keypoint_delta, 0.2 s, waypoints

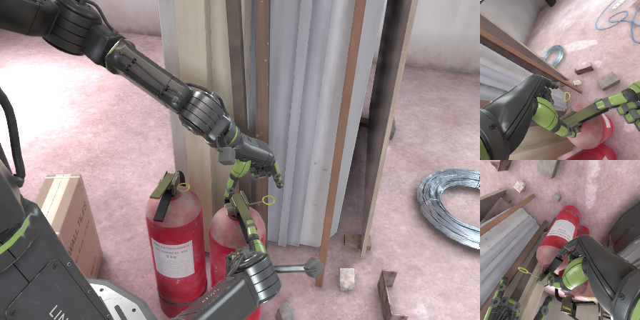R 25 672 614, -11 6 99, 2 100 -6, 27, tips 17 12 125, 20 63 124, 6 44 63, -10 42 56, -22 42 51. L 37 609 694, -1 100 1, -95 0 -31, 69, tips 15 10 123, 15 -104 124, 6 -44 74, -10 -40 66, -22 -39 60. Camera 1060, 1 61 79, 100 -1 0

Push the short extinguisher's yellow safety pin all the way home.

R502507498500519500500490500t501536491i500477490m500501500r500501500l500500500 L500500500496500499505500502t500500500i500501500m500500500r500500500l500500500
